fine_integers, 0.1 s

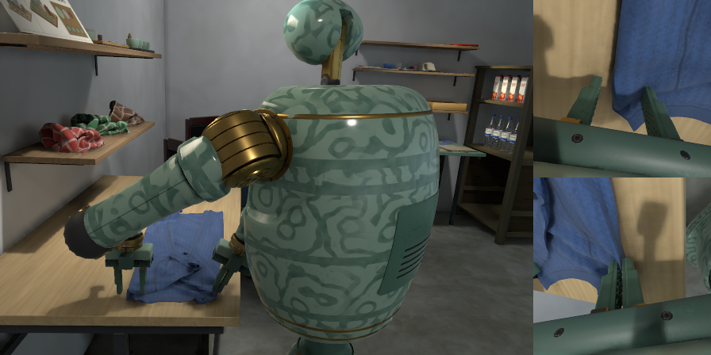R 327 28 826, 30 32 -90, -64 -63 -44, 4. L 480 196 823, 0 0 -100, -70 -71 0, 48. Base. Camera -397 689 1397, 63 -73 -26, -75 -66 5
32732,2774,82614,-25008,10463,-2255,359,48001,19554,82270,29056,-11931,38,4782,0,0,0

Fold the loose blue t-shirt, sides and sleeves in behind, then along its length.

32673,2795,82583,-25009,10463,-2254,468,48036,19560,82223,29056,-11931,38,3782,-13,23,-5
